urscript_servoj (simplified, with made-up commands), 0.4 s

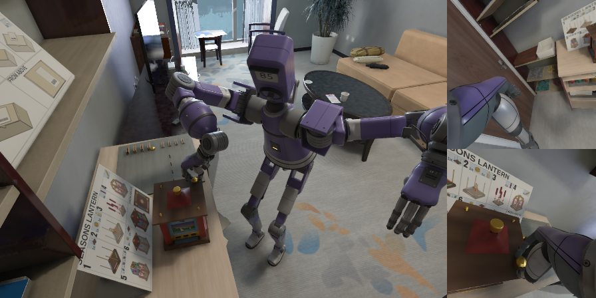R joints 149 22 -115 110 97 -100 148, 465 -110 209, -2 5 -100, 34 -94 -5, 16, tips 9 31 123, 24 60 124, 5 63 125, -10 41 59. L joints 92 121 -37 106 115 -78 -4, 301 501 367, 0 0 -100, -100 0 0, 96, tips 15 12 123, 21 -106 124, 4 -106 125, -13 -107 122. Torso joints 424. Base. Camera 860 422 893, -57 -53 -63, -66 75 -4
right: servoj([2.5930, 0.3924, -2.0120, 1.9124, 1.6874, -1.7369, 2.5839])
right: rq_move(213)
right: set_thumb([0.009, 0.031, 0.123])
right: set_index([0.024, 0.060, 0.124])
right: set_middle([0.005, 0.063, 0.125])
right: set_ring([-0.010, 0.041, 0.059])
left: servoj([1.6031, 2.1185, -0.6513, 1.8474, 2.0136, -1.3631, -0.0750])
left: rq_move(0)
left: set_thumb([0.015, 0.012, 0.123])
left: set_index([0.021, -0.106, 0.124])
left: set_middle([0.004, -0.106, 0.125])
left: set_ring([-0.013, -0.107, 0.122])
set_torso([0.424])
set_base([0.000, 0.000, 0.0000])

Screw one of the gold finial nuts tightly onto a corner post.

right: servoj([2.5633, 0.3395, -2.0150, 1.7833, 1.8279, -1.8212, 2.8046])
right: rq_move(255)
right: set_thumb([0.022, 0.059, 0.112])
right: set_index([0.021, 0.047, 0.120])
right: set_middle([0.006, 0.047, 0.118])
right: set_ring([-0.010, 0.042, 0.056])
left: servoj([1.6057, 2.1206, -0.6532, 1.8486, 2.0151, -1.3631, -0.0759])
set_base([0.000, 0.000, -0.0003])
